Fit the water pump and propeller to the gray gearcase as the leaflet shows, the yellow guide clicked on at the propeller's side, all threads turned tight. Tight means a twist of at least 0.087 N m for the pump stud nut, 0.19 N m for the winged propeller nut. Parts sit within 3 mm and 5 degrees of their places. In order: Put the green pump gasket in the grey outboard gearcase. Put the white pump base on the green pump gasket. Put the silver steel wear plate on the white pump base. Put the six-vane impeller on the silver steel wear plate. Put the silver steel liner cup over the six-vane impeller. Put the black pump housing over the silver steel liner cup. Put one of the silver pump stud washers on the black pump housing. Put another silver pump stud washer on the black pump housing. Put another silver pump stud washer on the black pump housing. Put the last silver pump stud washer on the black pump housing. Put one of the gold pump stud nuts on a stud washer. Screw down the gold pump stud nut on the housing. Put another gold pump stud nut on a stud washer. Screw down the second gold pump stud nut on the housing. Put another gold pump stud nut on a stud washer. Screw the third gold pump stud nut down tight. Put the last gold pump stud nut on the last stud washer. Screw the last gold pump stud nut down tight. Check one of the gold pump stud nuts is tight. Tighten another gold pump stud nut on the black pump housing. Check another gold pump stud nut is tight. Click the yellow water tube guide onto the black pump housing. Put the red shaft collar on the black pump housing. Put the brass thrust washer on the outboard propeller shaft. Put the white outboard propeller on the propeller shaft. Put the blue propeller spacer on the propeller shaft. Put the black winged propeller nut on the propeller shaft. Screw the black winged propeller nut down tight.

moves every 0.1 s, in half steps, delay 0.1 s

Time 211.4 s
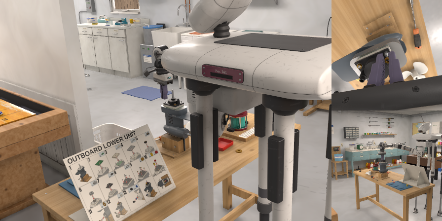C520 R487644700500600500446500584009e554597639

hold
R500508498
R499516496
R499522496
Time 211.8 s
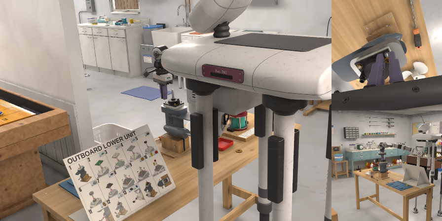C520 R486645700500600500446500584009e554597639

R500520498
R500514500
hold
hold
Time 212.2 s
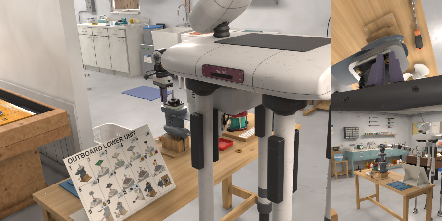C520 R486648699500600500446500584009e554598639

R499504504500550500500
R497506506500598500500
R499506506498624500500
R499504506498618502500
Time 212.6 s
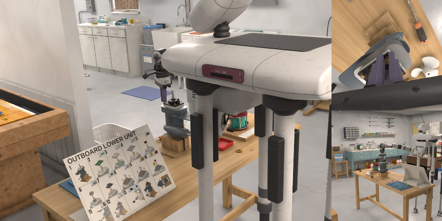C520 R486648700501600500475500597009e554597639

R502504502500578500500
R500504500500532500500
hold
hold
